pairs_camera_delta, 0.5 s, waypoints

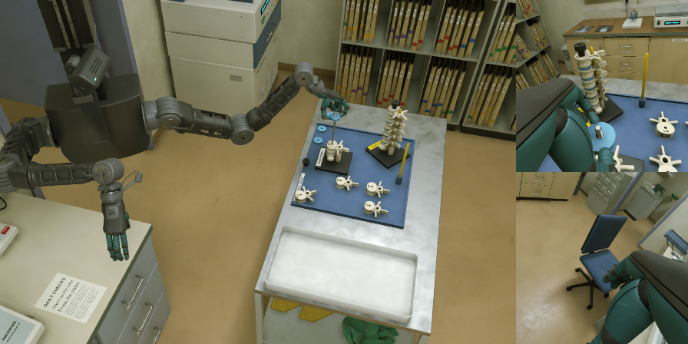R -397 207 1579, 5 71 71, 9 70 -71, 96, tips 15 -12 123, 21 106 124, 4 106 125, -13 107 122. L 304 -207 2060, 14 92 37, -96 22 -19, 20, tips 17 -22 107, 17 -70 107, 6 -45 63, -10 -43 56. Base. Camera 1604, -2 -69 -72

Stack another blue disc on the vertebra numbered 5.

R: position x=+0 y=+0 z=+0 thumb thumb_x=+0 thumb_y=+0 thumb_z=+0 | L: position x=+2 y=+61 z=+64 grip=-15 thumb thumb_x=+0 thumb_y=-7 thumb_z=-2 index index_x=+1 index_y=+8 index_z=-3 middle middle_x=+0 middle_y=+0 middle_z=+0 ring ring_x=+0 ring_y=+1 ring_z=+0
